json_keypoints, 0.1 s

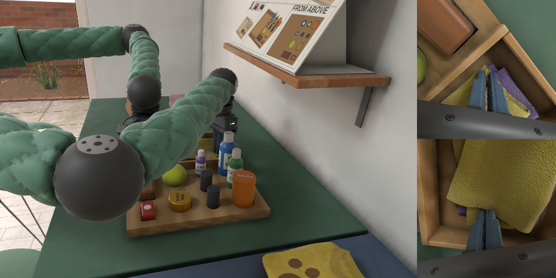R 834 -133 37, 0 0 -100, -37 93 0, 2. L 616 -172 33, 0 0 -100, -57 82 0, 5. Base. Camera 587 -893 460, 24 86 -44, 97 -25 4
{"right": {"points": [834.8, -133.0, 156.5, 838.5, -143.5, 36.5, 830.4, -123.1, 36.5]}, "left": {"points": [616.9, -172.5, 152.7, 609.2, -162.2, 32.8, 623.5, -182.7, 32.7]}, "base": [0.0, 0.0, 0.000]}

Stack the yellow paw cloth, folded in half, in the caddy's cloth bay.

{"right": {"points": [834.8, -132.9, 160.8, 839.2, -145.2, 40.8, 829.8, -121.0, 40.7]}, "left": {"points": [616.5, -172.4, 150.0, 609.2, -163.1, 30.0, 622.2, -181.8, 29.9]}, "base": [0.0, 0.1, 0.000]}
